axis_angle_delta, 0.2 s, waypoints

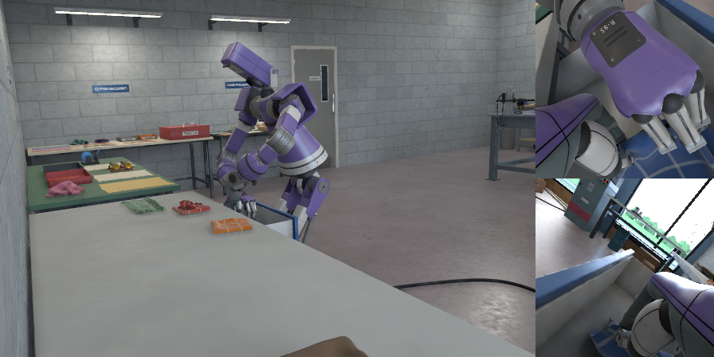R 259 120 708, -5 25 -97, -17 95 26, 1, tips 15 43 122, 16 59 125, 4 58 125, -12 54 122. L 342 134 708, -4 25 -97, -17 95 26, 1, tips 15 -44 123, 17 -61 125, 3 -58 124, -13 -53 121. Base. Camera 1135 1906 1257, -47 -86 -18, -87 48 -5

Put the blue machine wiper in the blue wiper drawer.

right position: 0.0 -0.6 -0.2; gripper: 0.0; thumb: 0.4 2.7 -1.4; index: 0.3 -2.1 -0.9; middle: 0.1 -1.1 -0.5; ring: -0.1 -0.1 0.0
left position: 0.0 -0.5 -0.2; rotation: 0.19 -0.77 0.61 0.1; gripper: 0.0; thumb: 0.4 -2.8 -1.5; index: 0.3 2.2 -0.9; middle: 0.1 0.9 -0.4; ring: 0.0 -0.1 0.0
base: 0.0 0.0 0.0
